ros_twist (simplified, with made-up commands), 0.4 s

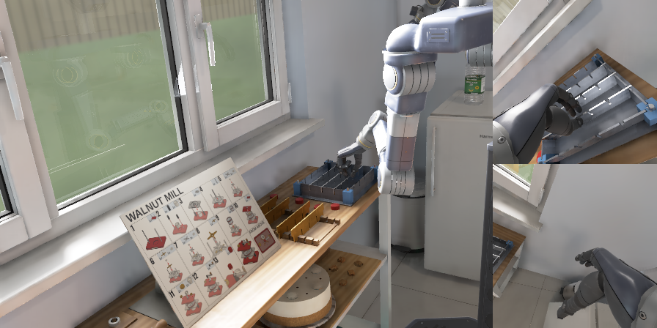R 460 -374 422, 0 0 -100, 100 0 0, 96, tips 15 -12 123, 21 106 124, 4 106 125, -13 107 122, -28 104 102. L 451 -6 61, 6 1 -100, -96 -26 -6, 8, tips 15 -35 125, 24 -58 125, 6 -58 125, -10 -39 65, -22 -39 59. Base. Camera -590 1290 706, 74 -59 -33, -65 -75 -10

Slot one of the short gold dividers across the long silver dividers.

right_twist: {linear: {x: 0.000, y: 0.000, z: 0.000}, angular: {x: 0.00, y: 0.00, z: 0.00}}
right_gripper: {position: 0.096}
right_thumb: {thumb_x: 0.000, thumb_y: 0.000, thumb_z: 0.000}
right_index: {index_x: 0.000, index_y: 0.000, index_z: 0.000}
right_middle: {middle_x: 0.000, middle_y: 0.000, middle_z: 0.000}
right_ring: {ring_x: 0.000, ring_y: 0.000, ring_z: 0.000}
right_little: {little_x: 0.000, little_y: 0.000, little_z: 0.000}
left_twist: {linear: {x: -0.018, y: 0.113, z: 0.050}, angular: {x: 0.00, y: 0.00, z: 0.00}}
left_gripper: {position: 0.008}
left_thumb: {thumb_x: 0.000, thumb_y: 0.000, thumb_z: 0.000}
left_index: {index_x: 0.000, index_y: 0.000, index_z: 0.000}
left_middle: {middle_x: 0.000, middle_y: 0.000, middle_z: 0.000}
left_ring: {ring_x: 0.000, ring_y: -0.002, ring_z: 0.002}
left_little: {little_x: 0.000, little_y: 0.000, little_z: 0.000}
cmd_vel: {linear: {x: 0.000, y: 0.000}, angular: {z: 0.000}}
